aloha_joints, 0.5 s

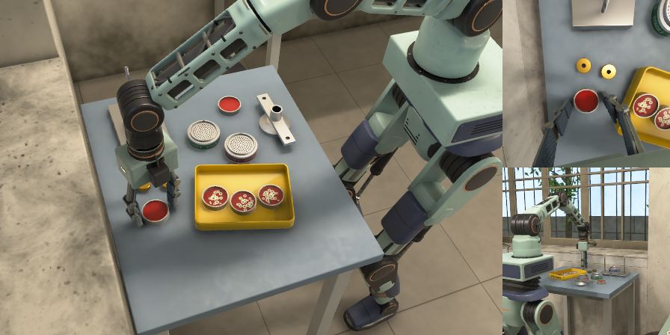R joints -10 65 -9 61 10 55 73, 672 66 29, 0 0 -100, -95 -31 0, 68. Torso joints 404. Base. Camera 733 699 929, -24 -58 -78, -95 32 5
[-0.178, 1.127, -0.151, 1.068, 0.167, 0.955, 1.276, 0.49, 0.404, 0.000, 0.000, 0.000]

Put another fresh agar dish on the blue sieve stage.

[-0.179, 1.113, -0.152, 1.074, 0.166, 0.963, 1.277, 0.37, 0.404, 0.000, 0.000, 0.000]
